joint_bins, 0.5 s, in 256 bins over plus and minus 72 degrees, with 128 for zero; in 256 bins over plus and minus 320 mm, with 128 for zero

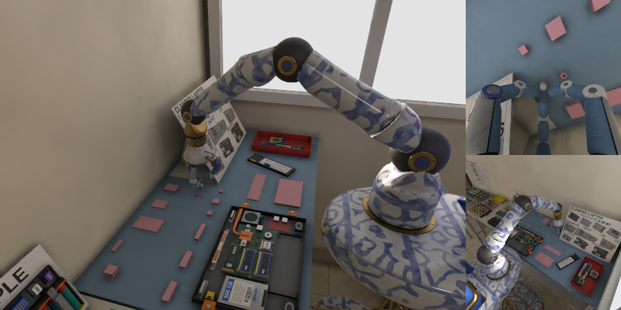R joints 7 54 -4 74 0 51 -40, 622 -114 833, 0 -6 -100, 87 50 -3, 20, tips 0 -18 132, 15 9 133, -16 9 133. Torso joints 528. Base. Camera 303 649 1401, 23 -84 -50, -97 -26 0

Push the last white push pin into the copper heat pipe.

128 130 128 129 128 125 128 36 128 128 128 128 128 128 128 128 128 128 128 128 128
